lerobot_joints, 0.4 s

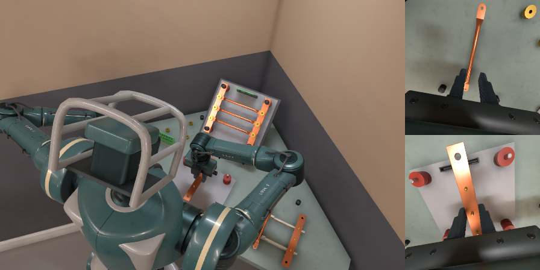R joints 87 17 -106 107 -97 74 91, 364 -13 88, 0 1 -100, 0 -100 -1, 25. L joints 83 83 -112 123 73 -66 48, 317 360 52, 1 0 -100, 8 -100 0, 26. Torso joints 484. Base. Camera -228 -315 1178, 56 28 -78, 47 -88 2
{"right_j1.pos": 87.4, "right_j2.pos": 17.3, "right_j3.pos": -106.5, "right_j4.pos": 107.1, "right_j5.pos": -97.5, "right_j6.pos": 73.9, "right_j7.pos": 91.0, "right_grip.pos": 22, "left_j1.pos": 83.0, "left_j2.pos": 83.1, "left_j3.pos": -111.8, "left_j4.pos": 122.7, "left_j5.pos": 72.6, "left_j6.pos": -66.2, "left_j7.pos": 47.8, "left_grip.pos": 23, "t1.pos": 484.4, "forward.pos": 0.0, "left.pos": 0.0, "turn_left.pos": 0.0}

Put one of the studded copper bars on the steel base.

{"right_j1.pos": 84.8, "right_j2.pos": 0.5, "right_j3.pos": -103.6, "right_j4.pos": 90.4, "right_j5.pos": -95.5, "right_j6.pos": 75.9, "right_j7.pos": 91.1, "right_grip.pos": 0, "left_j1.pos": 82.5, "left_j2.pos": 83.0, "left_j3.pos": -111.9, "left_j4.pos": 121.8, "left_j5.pos": 72.1, "left_j6.pos": -66.0, "left_j7.pos": 49.1, "left_grip.pos": 23, "t1.pos": 484.4, "forward.pos": -0.1, "left.pos": 0.0, "turn_left.pos": 0.0}
